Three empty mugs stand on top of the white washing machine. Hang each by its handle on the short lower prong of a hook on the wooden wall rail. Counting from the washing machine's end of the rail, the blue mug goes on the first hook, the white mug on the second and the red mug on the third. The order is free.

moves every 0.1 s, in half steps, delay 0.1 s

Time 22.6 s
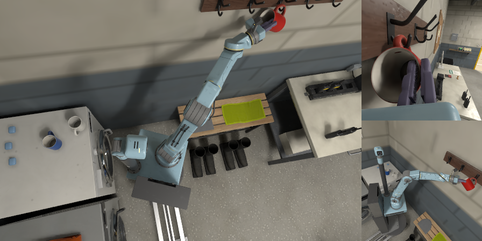C572 R625673417581465546538472412007e543701323

R503520506522500502500
R502514504514498501500
hold
R500500500500500500500
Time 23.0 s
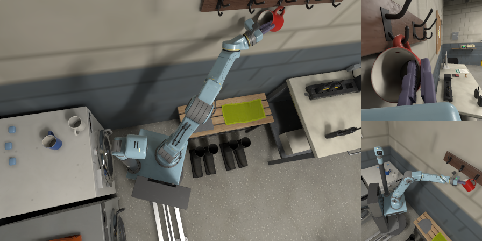C572 R625677419582460541539486409007e545702326

hold
hold
R500500500500500500519
R502500498
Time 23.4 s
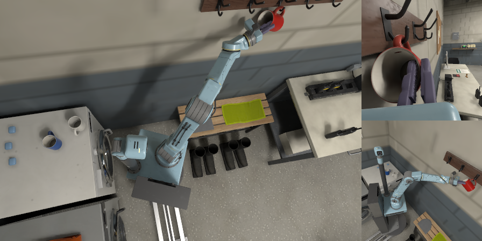C572 R625677419582460541539486409007e545703326

R499500494
R495500490
R485502487
R475506486
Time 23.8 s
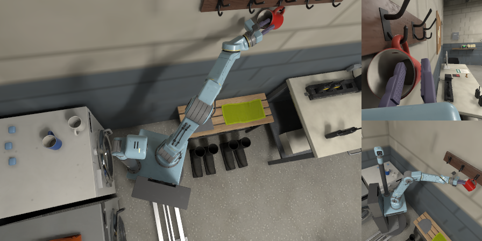C572 R625677418582460541539486409026e545702325

R464508483
R458508478
R460508462
R467508451
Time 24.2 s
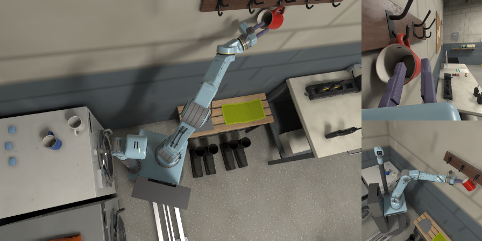C572 R618679414582459541539486409026e540700320

R482504464
hold
hold
hold
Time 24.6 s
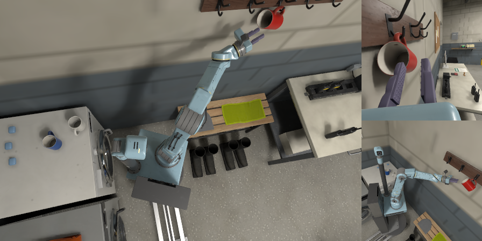C572 R614680407582460541539486409026e534698313

hold
hold
R483512490494498505500
R458526478489496507500
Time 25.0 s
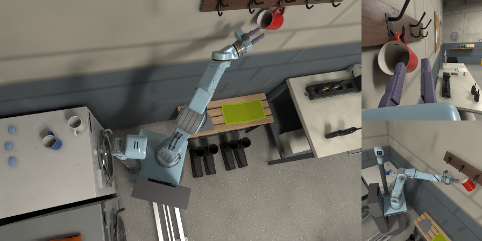C572 R614680407582460541539486409026e535698314

R428544483483492510500
R410564501477486512500
R399574510475482515500
R396574508475480515500
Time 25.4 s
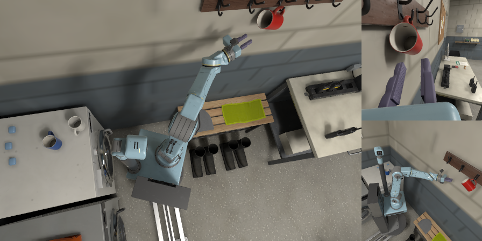C572 R600690405581471551546478414026e526697304

R396574506475476513500
R398572506475476513500
R394574505475474513500
R394572503477472512500
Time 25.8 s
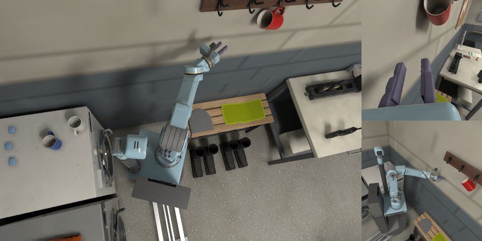C572 R577706406573489567562468428026e518697294

R396570500477470512500
R391568499477468510500
R391568497477468510500
R391568495477466510500
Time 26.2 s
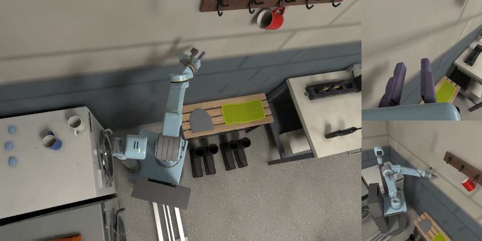C572 R554721406556508582578463450026e514698285

R391564495477466508500
R387562491477464508500
R386562489477464508500
R384560487479462506500
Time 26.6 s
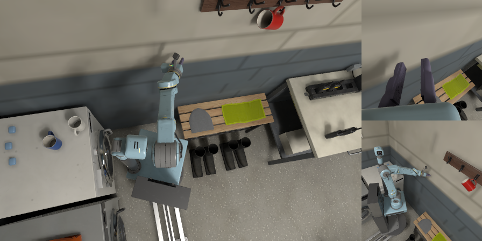C572 R530735404533526591590462478026e512699279

R386558485478462504500
R386558483479462506500
R384558482480462506500
R384556482480462504500
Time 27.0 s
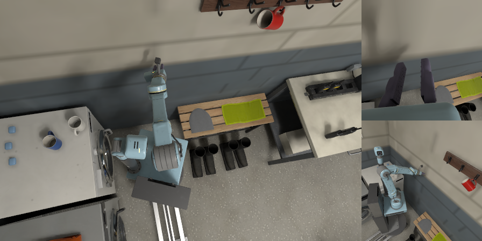C572 R505748401506541591593465510026e512700278

R383554480480462502500
R383554478480460504500
R385556475480460504500
R385556473480460502500
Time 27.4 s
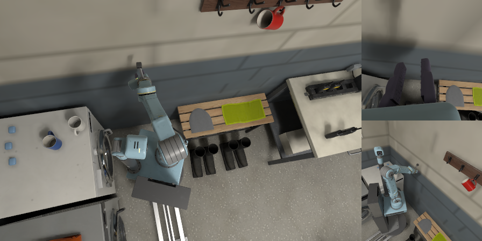C572 R479760396480554582586470541026e518698286

R387556473482460502500
R389558473482462502500
R399556474484464502500
R409552473486466501500
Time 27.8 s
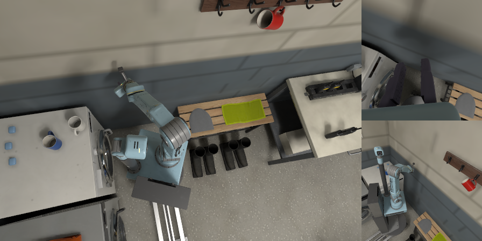C572 R455772390458563565571479567026e519697301

R425544477488472501500e489510573
R446532483492480503500e500510564
R461526488494484503500e506510558
R460524484496484502500e506512558
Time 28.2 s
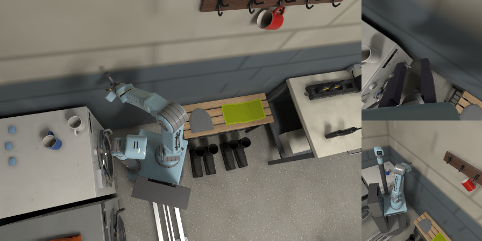C572 R439781385446568550556485581026e517699316

R456526484494484503500e502514560
R463522490494486501500e497514551
R450530481494478501500e493522569
R425550471492468503500e484540604
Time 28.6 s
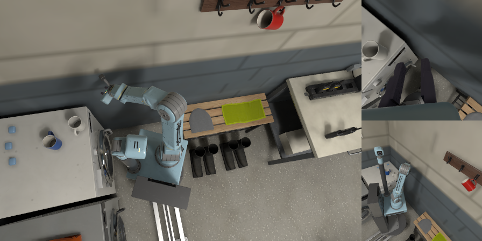C572 R431786382440569541547489588026e517701328

R406566463488460503500e470558626
R405570459488458503500e458570619
R407572453490456505500e447578610
R409574455494456505500e437582595
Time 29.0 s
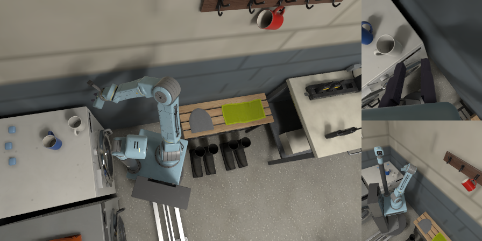C572 R413799374431570518522496597026e511712351

R415572456496456504500
R417574456497456506500
R422572460497460508500
R433566469499466506500
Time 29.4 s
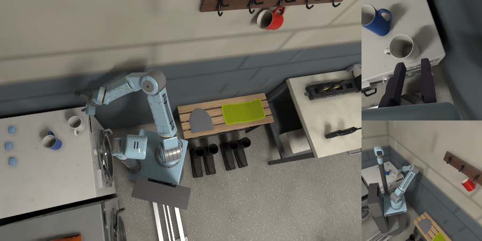C572 R394815364427568492489500599026e495730368

R449554477501474506500
R462540484500482504500
R479524492498490502500
R489510495
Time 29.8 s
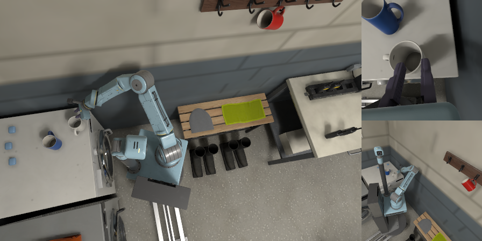C572 R382827359427565477470500595026e483744374

R498502500500498500500
hold
hold
hold
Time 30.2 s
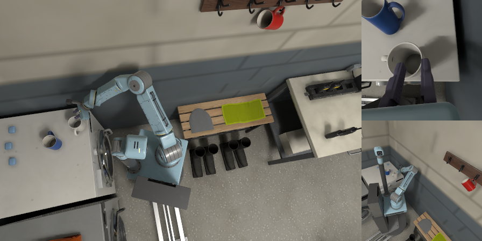C572 R381828358428565475467500594026e481745373

R490506501500492502500
R480516500500486502500
R478526496500490500500
R479532494500496500500
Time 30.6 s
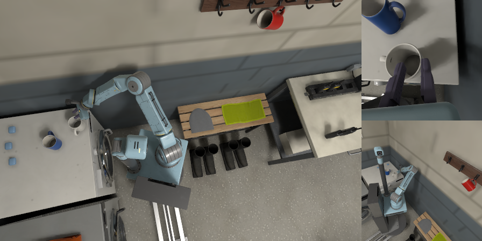C572 R379830358429564471462500593026e479746373

R479536492
R479540492
R483532492
R489522495
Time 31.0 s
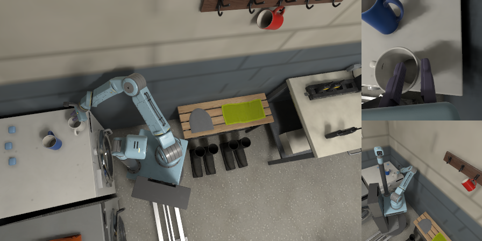C572 R374838357429564470460500592026e473754374

hold
hold
hold
R500500500
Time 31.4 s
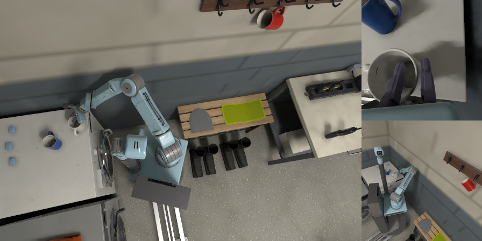C572 R373841356429564470460500592026e472756375

R500500500500500500474
R502502496
R501502492
hold
hold
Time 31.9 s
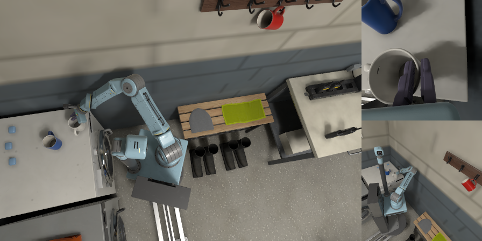C572 R373841355429564470460500592008e472757375

hold
R502498500
R500486500
R500470500
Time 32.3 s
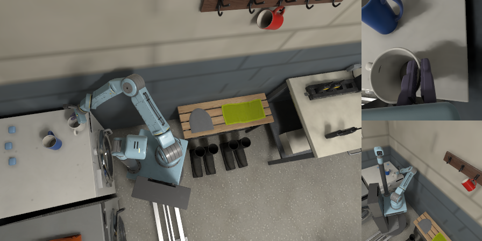C572 R373841355429564470461500592007e472757375

R502446498496502500500
R508426499490506499500
R522408500486508497500
R534402499484508498500e543422468
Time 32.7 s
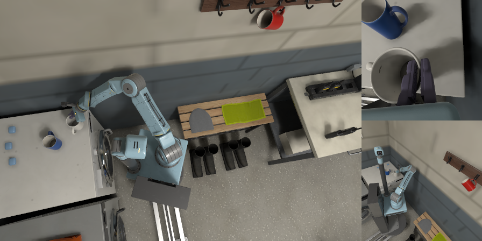C572 R374830355429563469462502593007e474747371

R538414498488506497500
R536438500490504497500
R520468500
hold
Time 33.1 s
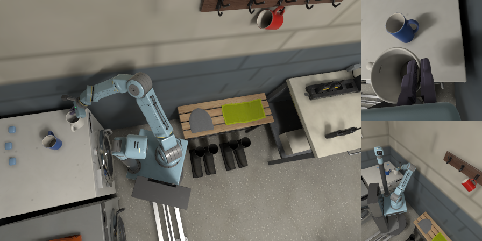C572 R381812355429562467467512594007e483732364

R500498500
hold
R502498500498500500500
R500500500
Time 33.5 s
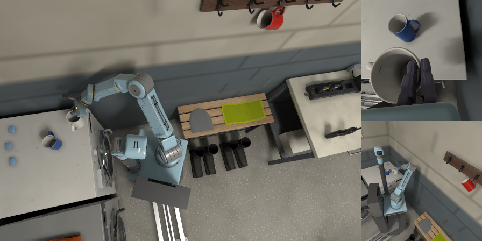C572 R382811355429562467467512594007e484731363

R510488501496502500500
R528466503494506499500
R555440509490512499500
R575422511488518499500
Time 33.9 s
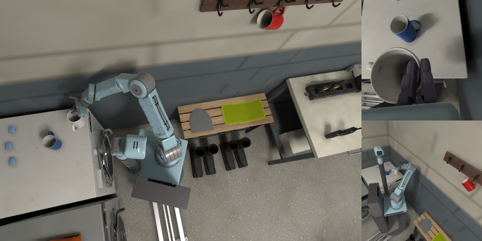C572 R385808355428561467469515594007e487729362

R590414515486520499500
R594414517488520499500
R599418520488522501500
R599422522486522501500
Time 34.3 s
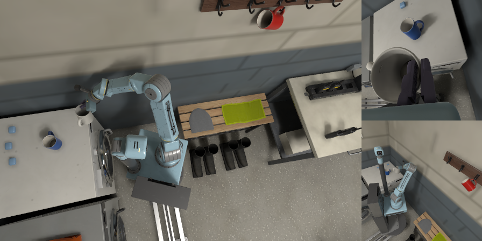C572 R403791359424559472482523596007e505714351

R601426526486524503500
R603426528488524503500
R607428527488526505500
R605430530486526505500
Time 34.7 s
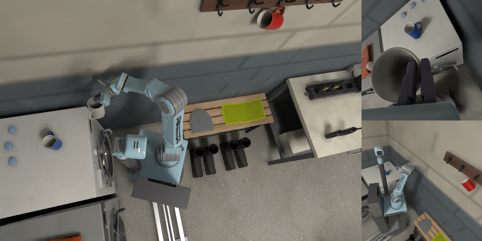C572 R425774364419555480498532595007e519702331

R605434530486526505500
R610434531486526505500
R607436529489528507500
R611436529489528507500
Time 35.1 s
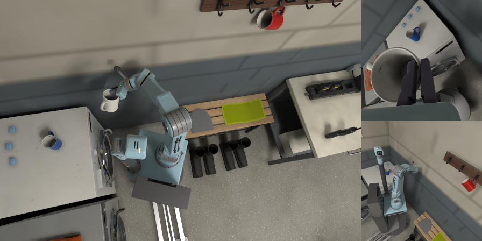C572 R448760370414551491515540590007e521697308

R611436527487528507500
R613436529487528509500
R615436527487530509500
R617438522489530509500
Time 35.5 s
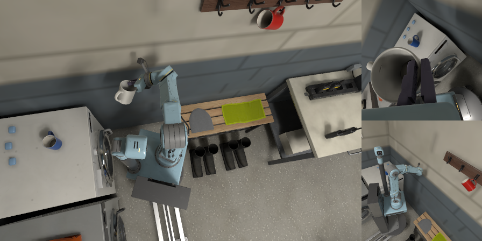C572 R471747376411546505530549582007e519697296

R617440522489530509500
R619440522487530509500
R617440520487530511500
R616440518487530511500
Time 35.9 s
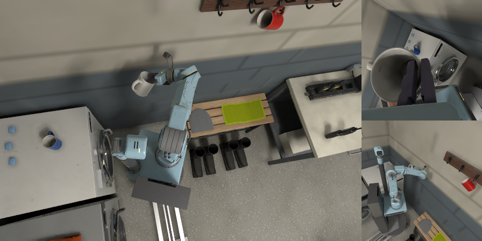C572 R496734380411542521543558569007e518697293

R618440516487530511500
R622440518487532511500
R622440516487532513500
R622440516487532513500
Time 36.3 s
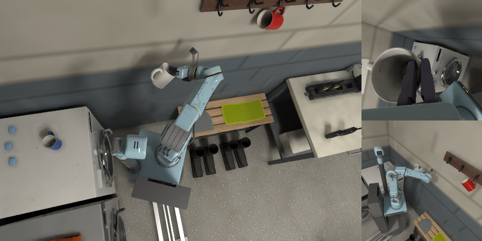C572 R521721384415538536552567553007e522697296

R622442514489532513500
R620444514489532515500
R622444514488534517500
R620446516490532517500
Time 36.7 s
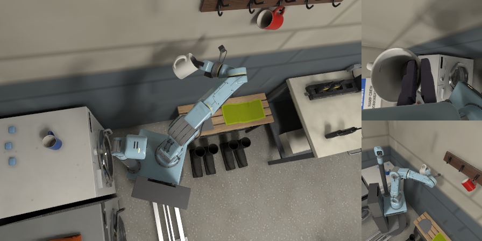C572 R547709387422533553555576534007e529697303

R620446516490532517500
R624446516490534519500
R622448516490534521500
R624448518490534523500e578522536
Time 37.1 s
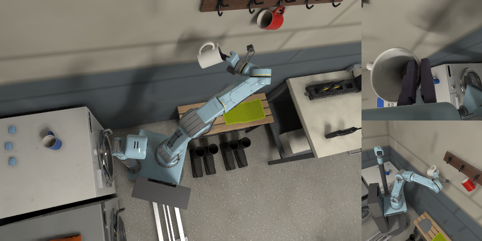C572 R573697390432530567551585514007e541699311

R621450522490534525500e582528538
R611452525491534527500
R589458529489532527500
R564470534489526527500
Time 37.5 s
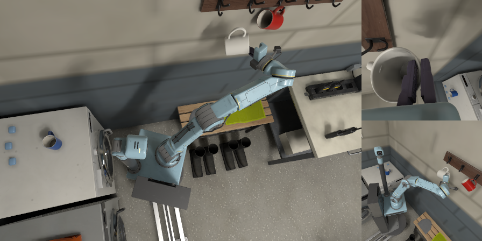C572 R598686395446525580536593495007e558705320

R535482531490518521500
R513490527491512515500
R502496520495508511500
hold
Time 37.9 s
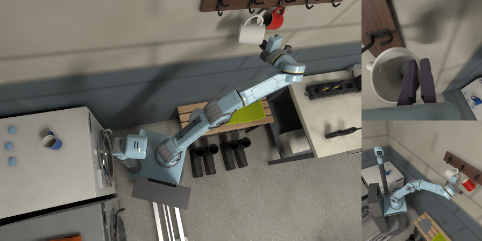C572 R607682401455525586520596483007e567710326

hold
R500498500
R500498500500500502500
hold
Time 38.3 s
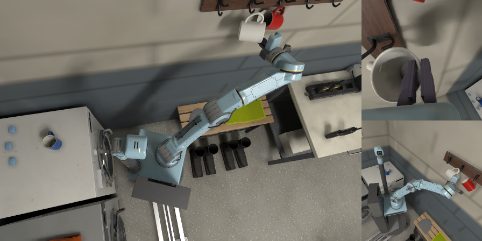C572 R607682402456524586518597482007e566710327

hold
hold
R499502510502500502500
R498506518504500504500
R496508524504500504500
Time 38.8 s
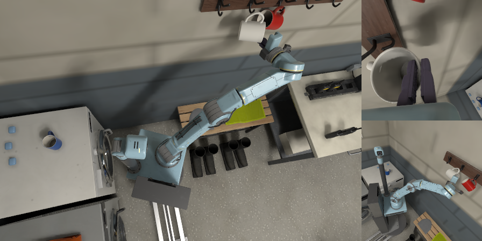C572 R607682403456524586517597482007e566710327

R496506524
R497506528502500502500
R497506530
R499506526
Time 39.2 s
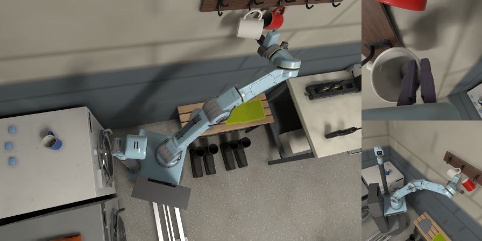C572 R606684409455522587516597484007e566711330

R502510524
R504516524
R502518522502500502500
R496516520510500499500
